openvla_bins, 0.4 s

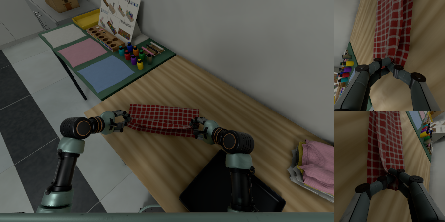R 118 66 693, -41 -13 90, 9 -99 -10, 0, tips 0 0 141, 12 6 147, -12 4 145. L -181 40 711, 45 -6 89, -9 99 11, 0, tips 0 4 143, 12 -4 145, -12 -5 145. Base. Head 0 54. Camera 1457, 0 -58 -81

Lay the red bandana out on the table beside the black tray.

128 130 129 128 128 128 0 128 128 128 128 128 128 128 128 128 128 130 129 128 128 128 0 128 128 128 128 128 128 128 128 128 128 128 128 128 128
